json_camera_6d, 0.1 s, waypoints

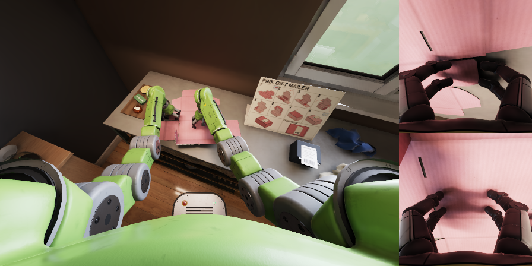R 19 -54 874, 0 50 87, -100 2 -2, 80, tips 19 -48 146, 18 48 146, -18 48 147, -18 -48 146. L -186 -110 921, 16 36 92, -97 -11 21, 46, tips 18 31 130, 18 -31 131, -18 -31 131, -18 33 131. Base. Head 0 60. Camera 746, 0 -50 -86
{"right": {"position": [0.019, -0.054, 0.874], "rotation": [0.028, 0.868, -0.495, -1.000, 0.022, -0.018], "gripper": 0.080, "thumb": [0.019, -0.048, 0.146], "index": [0.018, 0.048, 0.146], "middle": [-0.018, 0.048, 0.147], "ring": [-0.018, -0.048, 0.146]}, "left": {"position": [-0.186, -0.110, 0.921], "rotation": [-0.181, 0.927, -0.328, -0.970, -0.114, 0.214], "gripper": 0.046, "thumb": [0.018, 0.031, 0.130], "index": [0.018, -0.031, 0.131], "middle": [-0.018, -0.031, 0.131], "ring": [-0.018, 0.033, 0.131]}, "base": [0.000, 0.000, 0.000], "head": [0.002, 1.049]}

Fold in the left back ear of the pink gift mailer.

{"right": {"position": [0.020, -0.041, 0.891], "rotation": [0.031, 0.862, -0.506, -1.000, 0.026, -0.018], "gripper": 0.086, "thumb": [0.019, -0.048, 0.146], "index": [0.018, 0.054, 0.148], "middle": [-0.018, 0.046, 0.147], "ring": [-0.018, -0.037, 0.149]}, "left": {"position": [-0.184, -0.116, 0.927], "rotation": [0.013, 0.948, -0.317, -0.988, 0.062, 0.144], "gripper": 0.045, "thumb": [0.018, 0.030, 0.131], "index": [0.018, -0.031, 0.130], "middle": [-0.018, -0.031, 0.131], "ring": [-0.018, 0.030, 0.130]}, "base": [0.001, 0.000, 0.001], "head": [0.016, 1.044]}
